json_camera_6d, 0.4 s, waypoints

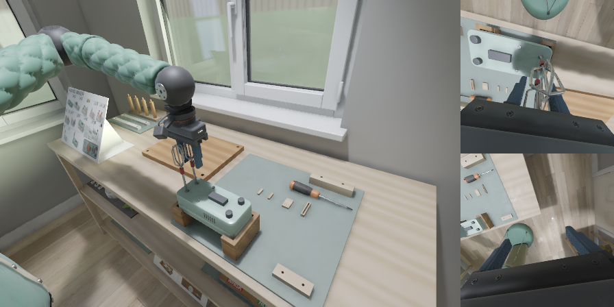R 312 -32 130, 7 84 54, 74 32 -59, 110. L -107 20 623, 9 83 55, -79 -28 54, 42. Base. Camera 553, -7 -84 -54
{"right": {"position": [0.312, -0.032, 0.130], "rotation": [0.671, -0.440, 0.597, 0.738, 0.322, -0.593], "gripper": 0.110}, "left": {"position": [-0.107, 0.020, 0.623], "rotation": [-0.604, 0.482, -0.634, -0.792, -0.278, 0.543], "gripper": 0.042}, "base": [0.000, 0.000, 0.000]}

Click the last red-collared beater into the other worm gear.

{"right": {"position": [0.312, -0.032, 0.130], "rotation": [0.671, -0.440, 0.597, 0.738, 0.321, -0.593], "gripper": 0.110}, "left": {"position": [-0.108, 0.006, 0.614], "rotation": [-0.608, 0.482, -0.631, -0.789, -0.279, 0.547], "gripper": 0.042}, "base": [0.000, 0.000, 0.000]}
